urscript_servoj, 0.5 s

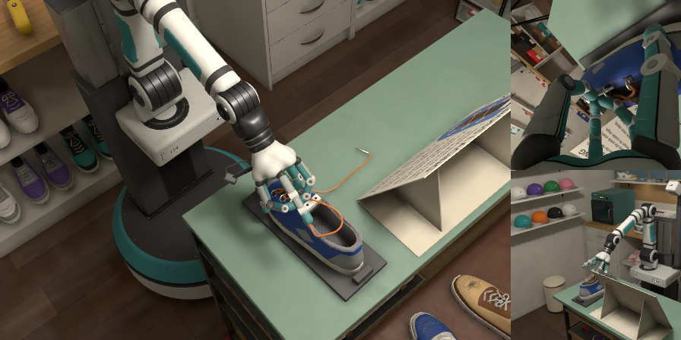R joints 1 -5 116 -2 25 -88, 634 -16 124, 69 -3 -72, 4 100 0, 3, tips 0 -9 133, 97 -32 141, 7 9 133, -6 6 133, -97 -32 141. Torso joints 454. Base. Camera 1087 -420 1114, -48 33 -81, 66 75 -8
servoj([0.0244, -0.0847, 2.0262, -0.0318, 0.4345, -1.5306])
rq_move(251)
set_thumb([0.000, -0.009, 0.133])
set_index([0.097, -0.032, 0.141])
set_middle([0.007, 0.009, 0.133])
set_ring([-0.006, 0.006, 0.133])
set_little([-0.097, -0.032, 0.141])
set_torso([0.454])
set_base([0.000, 0.000, 0.0000])

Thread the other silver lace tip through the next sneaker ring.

servoj([0.0796, -0.0514, 1.9729, 0.2219, 0.5458, -1.7739])
rq_move(254)
set_thumb([0.000, -0.006, 0.130])
set_index([0.098, -0.032, 0.140])
set_middle([0.004, 0.006, 0.131])
set_ring([-0.004, 0.005, 0.131])
set_little([-0.098, -0.032, 0.140])
